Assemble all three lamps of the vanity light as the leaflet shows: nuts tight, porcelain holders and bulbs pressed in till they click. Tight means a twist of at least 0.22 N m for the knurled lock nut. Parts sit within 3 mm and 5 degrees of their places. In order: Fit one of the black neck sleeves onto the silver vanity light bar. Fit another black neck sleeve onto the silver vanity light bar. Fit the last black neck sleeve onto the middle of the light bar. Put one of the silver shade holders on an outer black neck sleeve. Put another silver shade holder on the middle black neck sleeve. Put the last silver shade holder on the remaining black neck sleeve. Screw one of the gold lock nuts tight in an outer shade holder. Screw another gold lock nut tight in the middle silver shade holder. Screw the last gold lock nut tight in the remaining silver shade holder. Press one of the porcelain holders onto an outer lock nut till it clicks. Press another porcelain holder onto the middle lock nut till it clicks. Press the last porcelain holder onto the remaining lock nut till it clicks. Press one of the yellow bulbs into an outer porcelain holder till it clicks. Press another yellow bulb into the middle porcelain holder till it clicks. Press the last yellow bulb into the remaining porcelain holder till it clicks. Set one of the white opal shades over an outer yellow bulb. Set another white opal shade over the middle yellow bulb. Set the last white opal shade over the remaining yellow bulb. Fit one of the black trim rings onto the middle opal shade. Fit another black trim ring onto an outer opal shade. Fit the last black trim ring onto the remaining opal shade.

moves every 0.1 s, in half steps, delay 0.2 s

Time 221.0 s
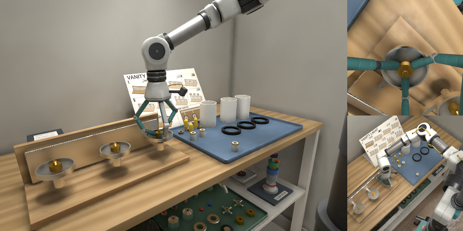C517 R485576414500600500423500436021t500484666i515509667m485509667e561462439

hold
Rt500506497
hold
Rt500505497i493496496m506496496
R500498498500498500500t500502499i497499499m502498499
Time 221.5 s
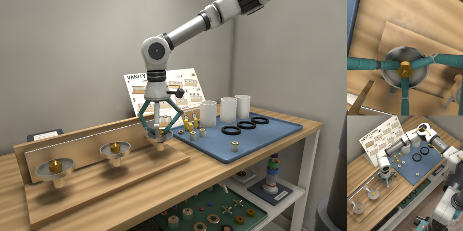C517 R485576414500600500413500451021t500483667i515509667m485509667e560463439

R500498498500494500500t500499500i501500500m500500501
R500498498500492500500t500499500i501501500m499501500
R499498496500490500500t500498500i501501500m498501500
R501498496500484500500t500498500i502501500
R499498496500472500500t500494500i504502500m496502500
R502498498500436500500t500495500i505502500e498494500
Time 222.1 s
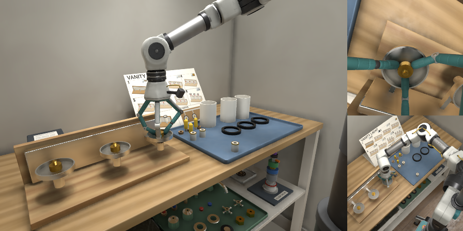C517 R485576414500600500416500446026t500481667i517510667m483510667e560463439

R500498498500400500500t500497500m497502500
R500498498502370500500
R499498496502356500500
R500498498500350500500
R502498498500350500500
